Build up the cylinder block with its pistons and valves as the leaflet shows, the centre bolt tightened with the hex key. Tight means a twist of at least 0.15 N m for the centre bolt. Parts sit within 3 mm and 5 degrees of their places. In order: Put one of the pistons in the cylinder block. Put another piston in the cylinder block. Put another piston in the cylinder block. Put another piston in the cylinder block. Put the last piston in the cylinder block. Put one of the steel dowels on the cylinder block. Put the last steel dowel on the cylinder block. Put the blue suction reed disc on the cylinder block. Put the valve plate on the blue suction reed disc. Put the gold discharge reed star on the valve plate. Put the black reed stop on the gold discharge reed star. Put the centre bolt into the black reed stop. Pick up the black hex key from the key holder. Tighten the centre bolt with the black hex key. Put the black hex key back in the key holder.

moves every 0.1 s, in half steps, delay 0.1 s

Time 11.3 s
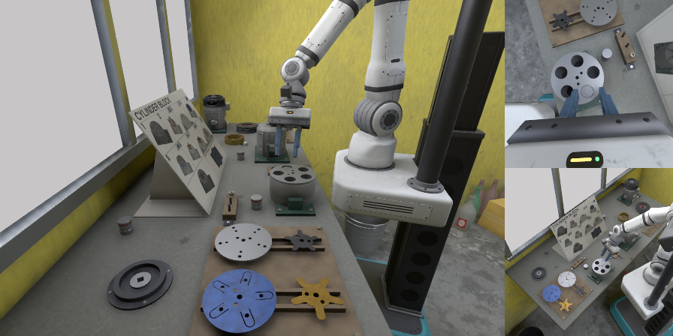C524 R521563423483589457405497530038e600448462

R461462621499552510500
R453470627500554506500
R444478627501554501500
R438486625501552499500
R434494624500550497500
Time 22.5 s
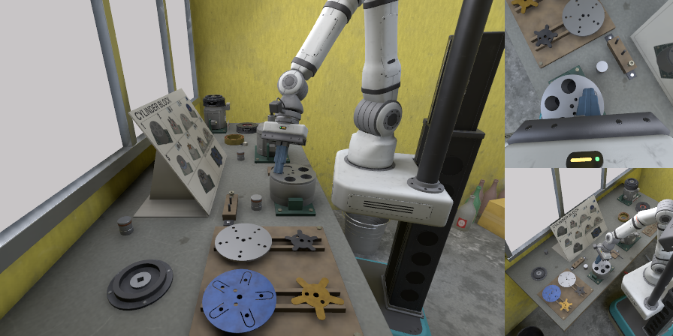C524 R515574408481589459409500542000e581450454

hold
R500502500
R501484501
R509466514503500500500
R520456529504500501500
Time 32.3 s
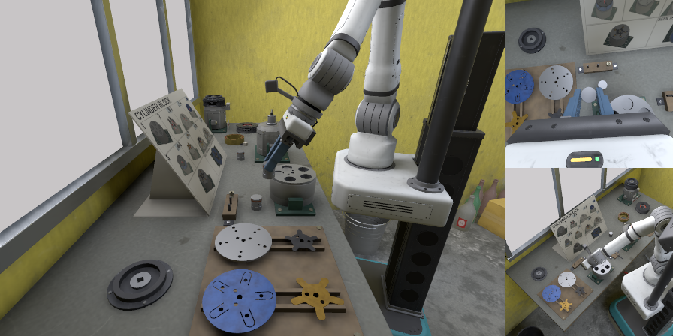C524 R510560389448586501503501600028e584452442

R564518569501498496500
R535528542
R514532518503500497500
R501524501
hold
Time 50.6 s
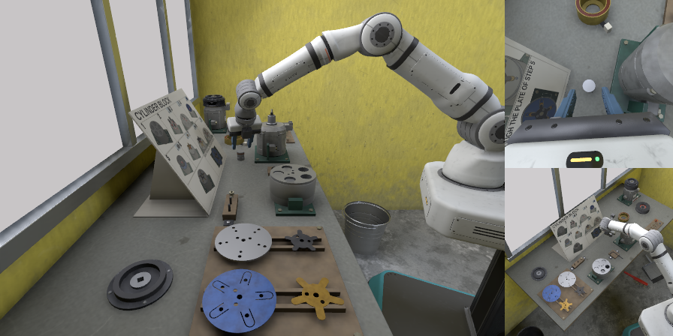C524 R487580481485587548596500530048e580492440

hold
hold
hold
R500506506
R499514510
R495526517
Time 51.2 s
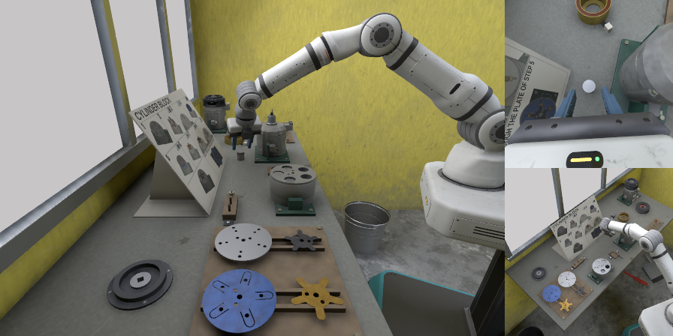C524 R487581482485587548595500530048e580492440

R493532520
R494530519
R496520513
R499510504
hold
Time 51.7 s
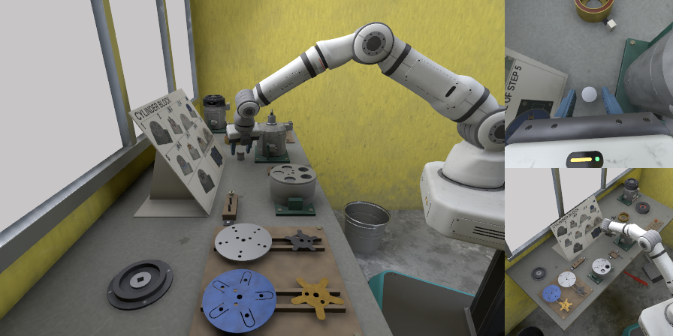C524 R486587486485587548596500530048e577496442

hold
R501498499499500499471
hold
R501500501500500500500
hold
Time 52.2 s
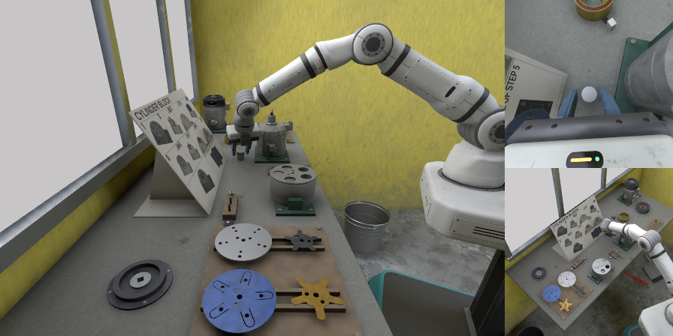C524 R486588486486587547596500530038e577497442

hold
hold
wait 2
R500482500
R501466499
R505448491500498500500
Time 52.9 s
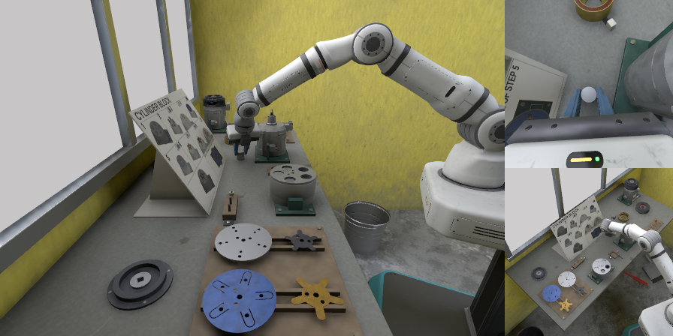C524 R486586486485587548595500530028e578495442

R513444480500494500500
R532442453501488499500
R552448428500480497500
R563454409500472497500
R567458402500468497500
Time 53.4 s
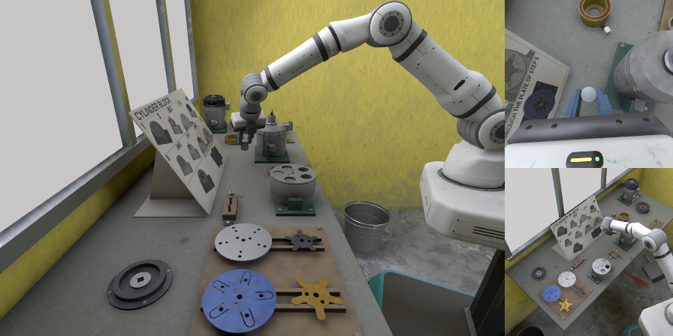C524 R492574477482587547593499538028e586484437

R567464399500466497500
R567466399499466499500
R567470399499464501500
R568470397500462503500
R570474396499460504500
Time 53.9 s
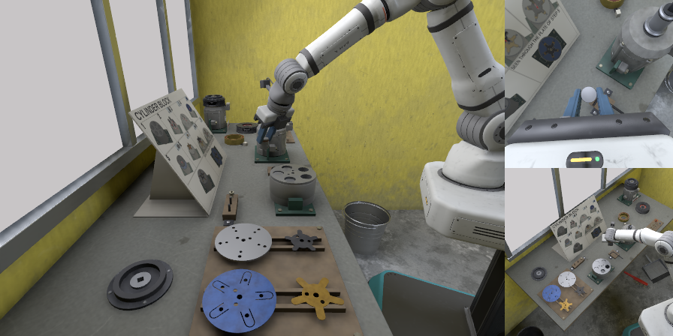C524 R510564449468586538575499566028e610462426

R568478395497460503500
R568486395496462502500
R566494398497464500500
R559506413499470499500
R545518435500476497500
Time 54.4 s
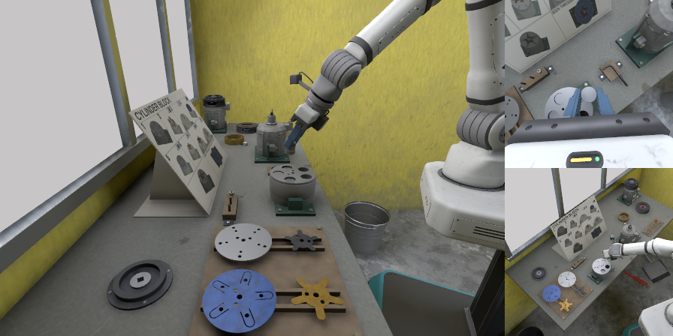C524 R528560422455586525549501587028e629454420

R522530463
R506532487500496497500
R501522499
R500508500
hold
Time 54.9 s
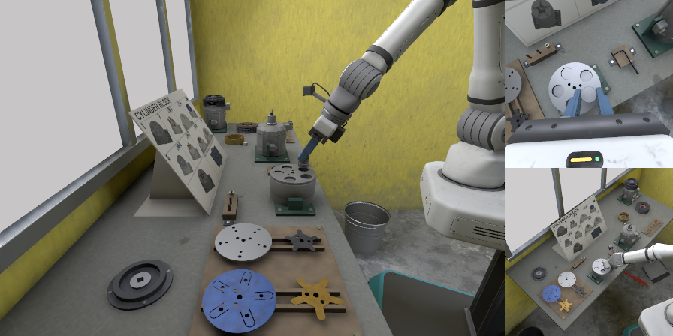C524 R532566416455587521542500591028e628455419

hold
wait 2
R500502500
R500504500
R500506500
R500508500
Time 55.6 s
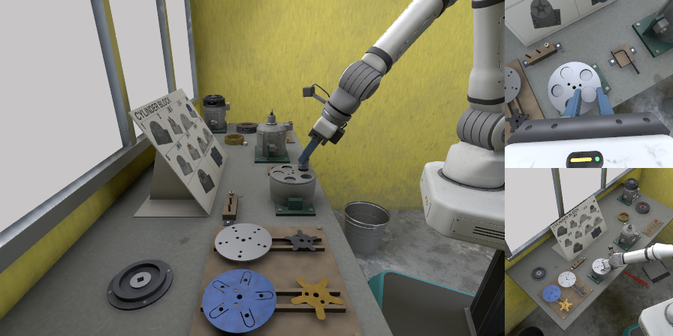C524 R532567416455587521542500591028e627455419

R500508500
R500508500
R501508501
R501510501
R500512500
